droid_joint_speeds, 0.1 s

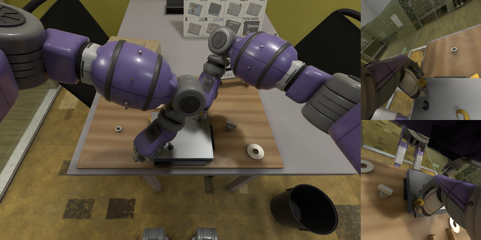R joints 93 23 -71 69 100 -98 -106, 476 -78 795, 0 0 -100, -86 50 0, 19, tips 15 30 124, 24 63 125, 6 64 125, -10 43 56. L joints 115 16 -114 106 100 -98 -146, 347 81 795, 0 0 -100, 55 -84 0, 37, tips 15 -21 124, 24 -73 125, 6 -73 125, -10 -40 62. Torso joints 380. Base. Head 0 58. Camera 171 0 1245, 53 0 -85, 0 -100 0

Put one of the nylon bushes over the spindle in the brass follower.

[0.00, 0.00, 0.00, 0.00, 0.00, 0.00, 0.00, 0.96, 0.000, 0.000, 0.000, 0.000, 0.000, 0.000, 0.000, 0.000, 0.000, 0.000, 0.000, 0.000, 0.00, 0.00, 0.00, 0.00, 0.00, 0.00, 0.00, 0.61, 0.000, 0.000, 0.000, 0.000, 0.000, 0.000, 0.000, 0.000, 0.000, 0.000, 0.000, 0.000, 0.000, 0.000, 0.000, 0.00, 0.00, 0.00]
